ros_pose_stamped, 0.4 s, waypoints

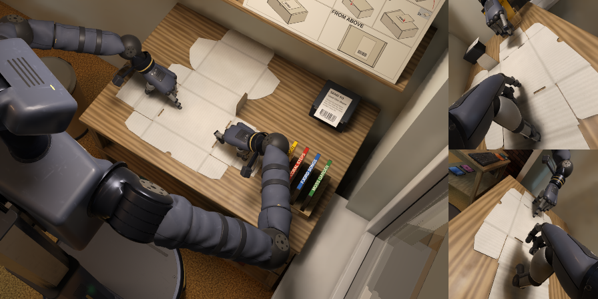R 455 -214 814, 3 15 -99, 10 98 15, 31, tips 15 15 107, 16 79 108, 6 43 74, -10 40 66, -21 39 59. L 501 62 792, 1 -1 -100, -8 100 -1, 72, tips 15 13 123, 16 -105 124, 6 -44 74, -10 -40 66, -21 -39 60. Base. Camera -125 -498 2228, 37 19 -91, 52 -85 3
right_pose: {position: {x: 0.4553, y: -0.2144, z: 0.8139}, orientation: {x: 0.049, y: 0.996, z: 0.076, w: 0.009}}
right_gripper: {position: 0.0306}
right_thumb: {thumb_x: 0.0154, thumb_y: 0.0152, thumb_z: 0.1071}
right_index: {index_x: 0.0161, index_y: 0.0785, index_z: 0.1079}
right_middle: {middle_x: 0.0064, middle_y: 0.0432, middle_z: 0.0743}
right_ring: {ring_x: -0.0097, ring_y: 0.0402, ring_z: 0.0658}
right_little: {little_x: -0.0215, little_y: 0.0392, little_z: 0.0592}
left_pose: {position: {x: 0.5006, y: 0.0616, z: 0.7924}, orientation: {x: -0.041, y: 0.999, z: -0.004, w: 0.005}}
left_gripper: {position: 0.0723}
left_thumb: {thumb_x: 0.0152, thumb_y: 0.0130, thumb_z: 0.1227}
left_index: {index_x: 0.0155, index_y: -0.1051, index_z: 0.1235}
left_middle: {middle_x: 0.0060, middle_y: -0.0435, middle_z: 0.0742}
left_ring: {ring_x: -0.0101, ring_y: -0.0398, ring_z: 0.0663}
left_little: {little_x: -0.0210, little_y: -0.0386, little_z: 0.0599}
base: {forward: 0.0000, left: 0.0000, turn_left: 0.000}

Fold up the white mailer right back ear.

right_pose: {position: {x: 0.3954, y: -0.2136, z: 0.7835}, orientation: {x: 0.050, y: 0.997, z: 0.052, w: 0.003}}
right_gripper: {position: 0.0303}
right_thumb: {thumb_x: 0.0164, thumb_y: 0.0160, thumb_z: 0.1065}
right_middle: {middle_x: 0.0063, middle_y: 0.0431, middle_z: 0.0743}
right_ring: {ring_x: -0.0098, ring_y: 0.0401, ring_z: 0.0662}
right_little: {little_x: -0.0207, little_y: 0.0393, little_z: 0.0601}
left_pose: {position: {x: 0.4991, y: 0.0644, z: 0.7760}, orientation: {x: -0.040, y: 0.999, z: 0.000, w: 0.001}}
left_gripper: {position: 0.0576}
left_thumb: {thumb_x: 0.0142, thumb_y: -0.0090, thumb_z: 0.1277}
left_index: {index_x: 0.0157, index_y: -0.0913, index_z: 0.1267}
left_middle: {middle_x: 0.0062, middle_y: -0.0440, middle_z: 0.0741}
left_ring: {ring_x: -0.0102, ring_y: -0.0402, ring_z: 0.0666}
left_little: {little_x: -0.0213, little_y: -0.0390, little_z: 0.0599}
